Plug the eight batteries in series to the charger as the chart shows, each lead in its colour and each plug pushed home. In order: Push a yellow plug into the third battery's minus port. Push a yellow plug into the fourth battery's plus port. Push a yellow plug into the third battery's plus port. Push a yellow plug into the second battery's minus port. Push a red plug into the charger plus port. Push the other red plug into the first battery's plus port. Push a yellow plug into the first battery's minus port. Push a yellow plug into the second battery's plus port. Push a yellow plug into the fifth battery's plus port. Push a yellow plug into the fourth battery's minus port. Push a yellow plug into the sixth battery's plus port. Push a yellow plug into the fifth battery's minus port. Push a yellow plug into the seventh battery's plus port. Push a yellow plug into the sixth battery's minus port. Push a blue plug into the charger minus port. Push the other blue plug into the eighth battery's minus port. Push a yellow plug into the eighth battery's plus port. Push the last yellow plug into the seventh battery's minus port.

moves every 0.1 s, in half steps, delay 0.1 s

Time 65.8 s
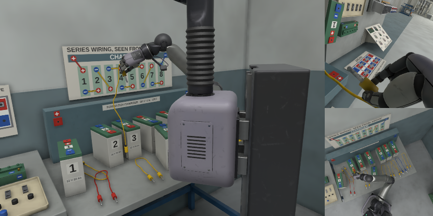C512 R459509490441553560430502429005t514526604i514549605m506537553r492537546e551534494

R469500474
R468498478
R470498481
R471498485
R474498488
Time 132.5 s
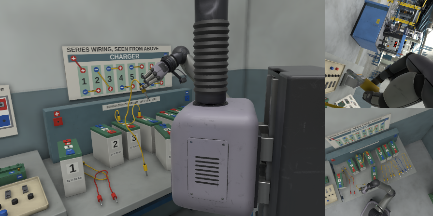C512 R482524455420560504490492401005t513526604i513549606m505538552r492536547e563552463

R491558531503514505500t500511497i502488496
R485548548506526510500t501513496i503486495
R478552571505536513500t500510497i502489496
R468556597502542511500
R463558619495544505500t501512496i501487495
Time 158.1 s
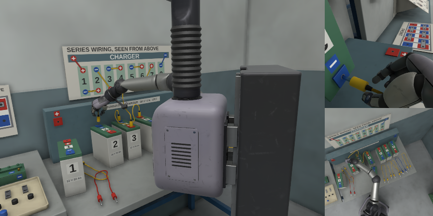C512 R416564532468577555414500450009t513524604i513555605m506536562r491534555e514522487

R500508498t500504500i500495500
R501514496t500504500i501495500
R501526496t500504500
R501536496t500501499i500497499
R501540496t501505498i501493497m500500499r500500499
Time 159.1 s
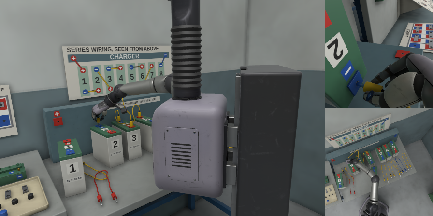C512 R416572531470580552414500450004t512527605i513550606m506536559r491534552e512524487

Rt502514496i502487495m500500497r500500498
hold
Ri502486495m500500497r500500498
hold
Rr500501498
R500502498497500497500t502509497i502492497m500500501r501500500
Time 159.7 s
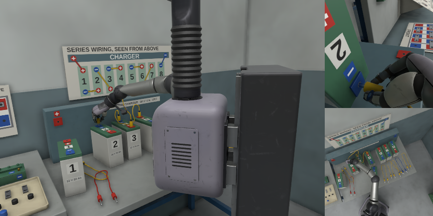C512 R416572531470580552414500450004t511527605i513550606m506537555r491534549e512524487

R500500498498500500500t501499499i500502499m500498503r500499504
R502498498518500510500t501492500i500510500m499500506r500499505
R503490495536500521500t501491500i499511500r500499505
R504464493t501491500i499510500m500501504r500500505
R500440490514498509500t500496500i499504500m500500502r500500504
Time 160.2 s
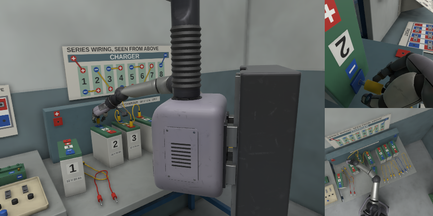C512 R416572532466572560413501450015t512520605i513559606m505536560r492533554e515524488

R500444492502498502500t500499500i500500499m500500502r500501502
Ri500499500r500501500
Rr500500499
R500494498498500500500
hold
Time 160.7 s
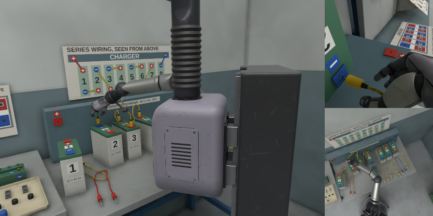C512 R416564531464570562414500449019t513518605i512561606m505536562r492534556e518522487

hold
hold
R498498500497500497500t500505500i500495500
R498498502493502494500i500494500
R496498501490502491500t500505500i500494500
R498498502488500491500t500505500i500494500
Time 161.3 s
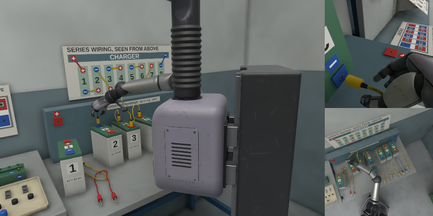C512 R416564531465571560414500450014t513521605i512558606m505536562r492534556e517522487

R498498500486500491500t500504500i501494500
R498498500487500493500t500504500i501493500
R498500498489500493500t500505500i501494500
R500502498493500496500t500505500
R500506498t500505500
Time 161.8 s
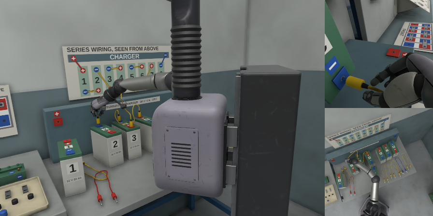C512 R415565532469578554413501450004t513527605i513549606m505536562r492534556e513521487

R500514498t500503499i500495499
R500526498t500502500i500499500
R501534496t500502500
R503536497
R503534497t501503499
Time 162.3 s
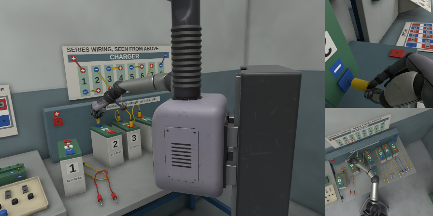C512 R415567531469579553413500450000t512530605i513547606m505536562r492534556e512522487

R502538500498500498500t502504499i500499499
R502542502
R500534502t508505500i501496498
Rt510506500i501494498
Rt508508499i501493498
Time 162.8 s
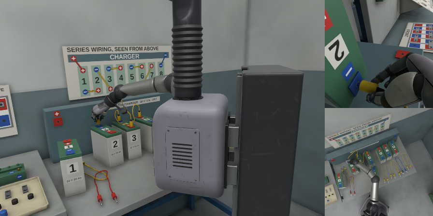C512 R416573531470579553413500450004t508528605i513551606m505536562r492534555e512524487

Rt507509498i501492498
R501506496t507510498
Rt507511497i501491498
Rt507512496i502490497
R501504496498500498500t507505496i501497497
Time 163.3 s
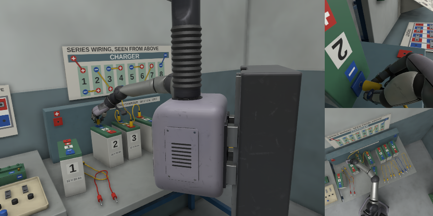C512 R415573532470579553413500450004t512528606i513551606m505536562r492534555e512524487

R501502496495500497500t506500497i500502497
R501500496502500500500t506499497i500503497
R503496495526500512500t503498498i500504498
R504486493538500521500t500498499i500504500
R502464492527500516500t497496501i499504502
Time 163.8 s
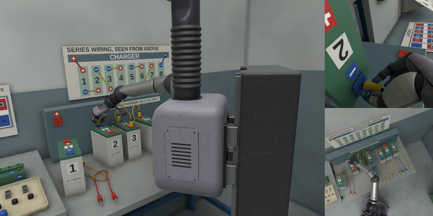C512 R416573532469578555413501450006t518526603i513553603m505536562r492534555e513524487

R500450492508498508500t495496502
R499458496
Rt497498501
R500490498498500498500
hold
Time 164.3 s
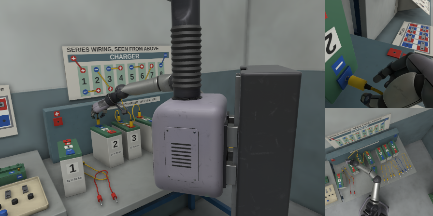C512 R416567531464569562414500450013t513521604i512558605m505536562r492534556e517522487

hold
hold
hold
hold
R500498500494500499500t500503500i500498500
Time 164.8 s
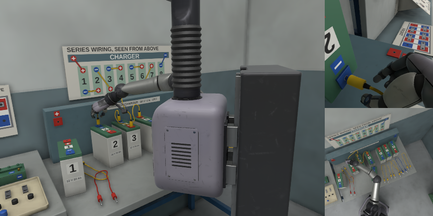C512 R416566531465570562414501450014t513521604i512558605m505536562r492534556e517521487

R500496500490500498500t500505500i500496500
R498496500487500495500t500505500i500496500
R498496500487500493500t500504500i501495500
R498498500487500493500t500504500i501495500
R498498498487500493500t500504500
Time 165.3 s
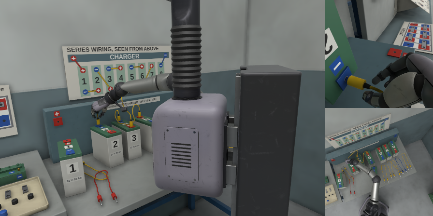C512 R415566532467575557413500450006t513526604i513553605m505536562r492534556e515521487

R500500498489500493500t500504500i500495500
R500502498491500496500i500497500
R500508498t500505498i500495498r500500499
R501514496t499502500i500498500r500501500
R501516496t500506498i501494498r500500499
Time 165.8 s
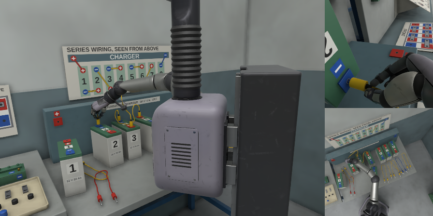C512 R415567532469580552413499450000t513531604i514547605m505536562r492534555e512521487

R501520496t501513496i502488496m500500497r500500498
R500520498t503519492i504481491
R502526498500500498500r500500497
R502534500m500500497
R502540500r500500498
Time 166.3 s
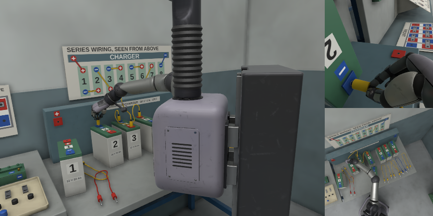C512 R416569531469579552413499450000t511532604i514546605m505536560r492534553e512522487

R502536500m500500497r500500498
hold
Rm500500497r500500498
hold
Rm500500498r500501498
hold
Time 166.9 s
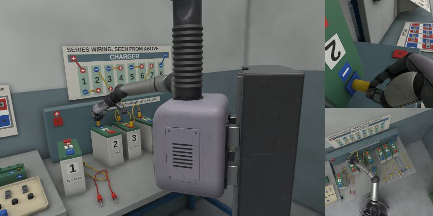C512 R416571531468579553413498450000t510532604i514546604m505537555r492534549e512523487

R502528500i503484493m500500499
R502518500t504510496i502492496m500500501r500500501
R503502497t503493500i500508500m500500502r500499504
R507472487t502482501i499519501m500500506r500499505e516492500
R516438477498500498500t502479501i499521501r500499505
R535396465497500505500t501483501i499518501r500500504
R557376456493500511500t500493500i499507500m500500503
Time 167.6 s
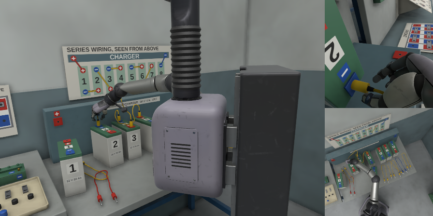C512 R416568530470580552413499450018t512519605i513561605m505537559r492534553e514522487

R582374457485500521500i500501500
R595378462479500528500i500498500m500500502
R604380468476500534500t500501500
R606384467476500532500
R605400454484500523500e560588487
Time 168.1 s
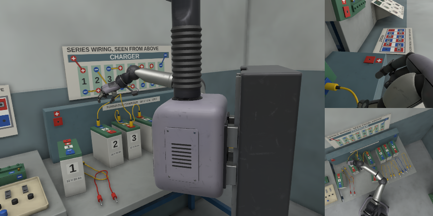C512 R431543522458579544415482451028t513511605i513567605m505537562r492534555e533530487

R597424436491500510500e551566483
R578474409503500495500e550550481
R559518386513500480500
R538556369521500470500
R527572363524500465500
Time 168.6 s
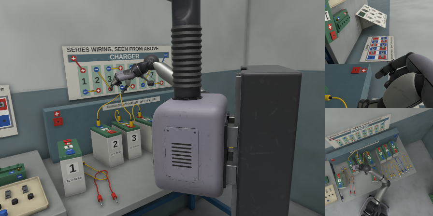C512 R448532509453579540416475451027t513512605i513567605m505537562r492534555e544545484

R523578362522500468500
R524576366516500475500
R522566384510500484500
R517552407
R509534441
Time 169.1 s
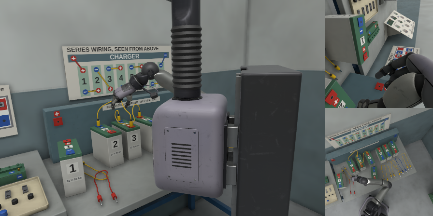C512 R454546483469580552413498450027t513512605i513567605m505537562r492534555e548550482

hold
hold
hold
hold
hold
B503504500
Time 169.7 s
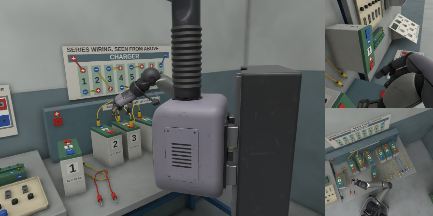C512 R455551476470580552413500450027t513512605i513567605m505537562r492534555e550551481

B511513501
B521525501
B528534501
R491500494 B530536501
B527532501
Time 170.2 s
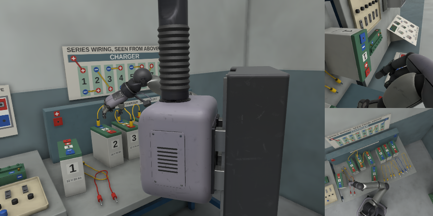C512 R445551469470580552414500450027t513512605i513567605m505537562r492534555e539551474

B518522501
hold
hold
hold
hold
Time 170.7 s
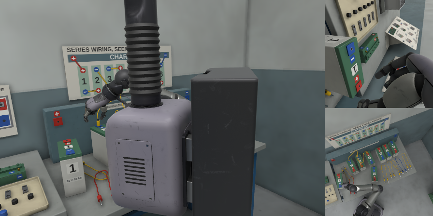C512 R434551462470580552414500450027t513512605i513567605m505537562r492534555e528551467

hold
hold
hold
R500500498498498502500t500501500i500499500
R497504497488494506500t500505500i500495500
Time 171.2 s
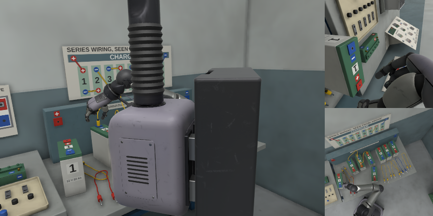C512 R434551462470580552414500449027t513512605i513567605m505537562r492534555e528551468

R493510496477488511500
R489520495463478518500t500505500i500495500
R485528495450470523500i500496500
R483534492438466529500t500509498i501490498m500500498r500500498
R481536494431466532500t500503499i500496499m499500500r500500499
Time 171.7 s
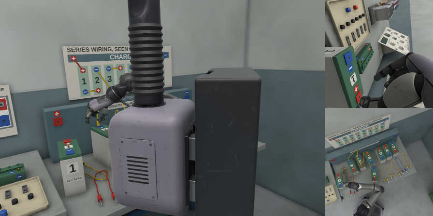C512 R433554461459585533420484442019t513517605i513561605m505537562r492534555e531557465

R480540496427472533500t500499500i500501500m500500501r500500501e501568467
R482544500423478532500m500500501r500500501e493574466
R483548502420488529500t500497501e488578460
R487550503419496525500e495566460
R489550504420506519500e505550460
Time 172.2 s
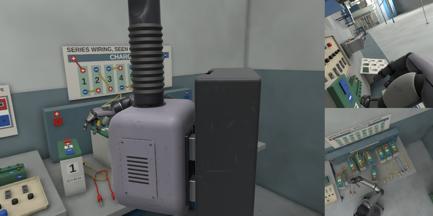C512 R428562459439577481439440449017t513519604i513559605m505537562r492534555e532570458

R493552505422514511500e517532463
R494552507426524502500e527522461
R498552508430534494500e537508463
R500550508436544485500e547496464
R502548509441552478500e555482465
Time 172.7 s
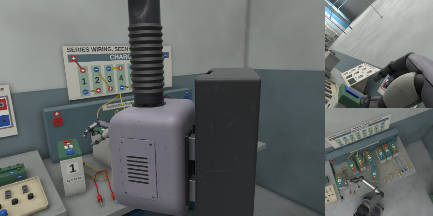C512 R427571459430554453442419494018t513518605i513560605m505537562r492534555e535577450

R502546509447558472500
R504544509452562467500
R506542512458566460500
R507540514463570455500
R507538516468572452500e492338580
